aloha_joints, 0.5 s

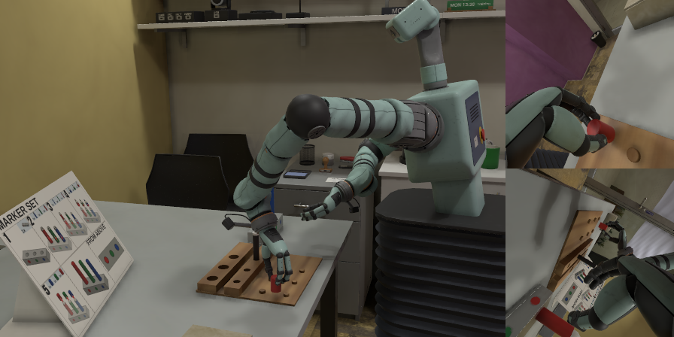R joints 61 25 -87 117 -7 -60 19, 389 130 96, 90 28 -34, -30 95 0, 44, tips 13 11 104, 20 67 105, 6 68 105. L joints 93 90 -124 107 -111 94 -22, 311 480 54, 0 0 -100, 93 -38 0, 19, tips 13 -22 104, 21 -53 106, 6 -54 105. Torso joints 196. Base. Camera -231 1541 610, 48 -85 -24, -88 -48 -3
[1.630, 1.569, -2.162, 1.871, -1.940, 1.645, -0.379, 0.23, 0.013, -0.022, 0.104, 0.021, -0.053, 0.106, 0.006, -0.054, 0.105, 1.070, 0.436, -1.526, 2.038, -0.122, -1.039, 0.326, 0.55, 0.013, 0.011, 0.104, 0.020, 0.067, 0.105, 0.006, 0.068, 0.105, 0.196, 0.000, 0.000, 0.000]

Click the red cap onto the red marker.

[1.826, 1.602, -2.084, 1.908, -1.878, 1.947, -0.380, 0.05, 0.014, -0.029, 0.103, 0.020, -0.049, 0.105, 0.006, -0.050, 0.104, 1.070, 0.436, -1.526, 2.036, -0.122, -1.037, 0.326, 0.55, 0.013, 0.011, 0.104, 0.020, 0.067, 0.105, 0.006, 0.068, 0.105, 0.196, 0.000, 0.000, 0.000]
